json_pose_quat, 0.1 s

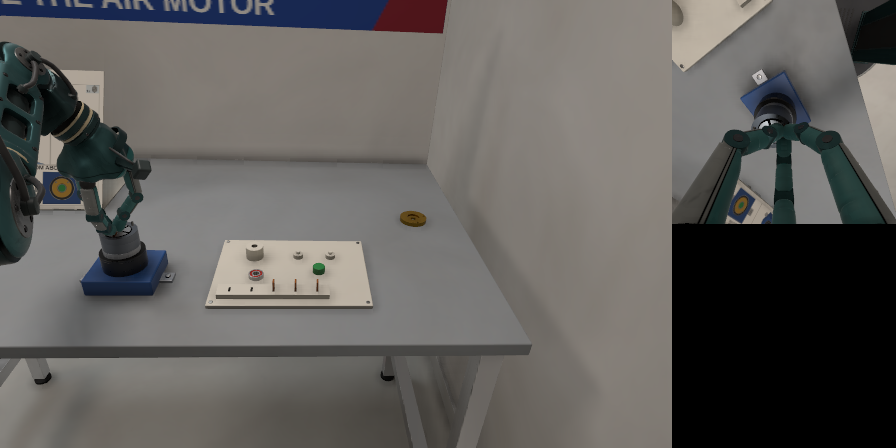R 320 186 120, 3 5 -100, -89 45 -1, 0, tips 0 -8 152, 6 3 152, -8 5 152. Base. Camera -48 -414 485, 76 42 -49, 50 -86 4
{"arm": {"position": [0.320, 0.186, 0.120], "rotation": [0.029, -0.522, 0.852, 0.014], "gripper": 0.000, "thumb": [0.000, -0.008, 0.152], "index": [0.006, 0.003, 0.152], "middle": [-0.008, 0.005, 0.152]}, "base": [0.000, 0.000, 0.000]}

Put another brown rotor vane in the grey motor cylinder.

{"arm": {"position": [0.321, 0.187, 0.118], "rotation": [0.038, -0.522, 0.852, 0.016], "thumb": [0.000, -0.002, 0.150], "index": [0.001, 0.002, 0.150], "middle": [0.001, 0.003, 0.148]}}
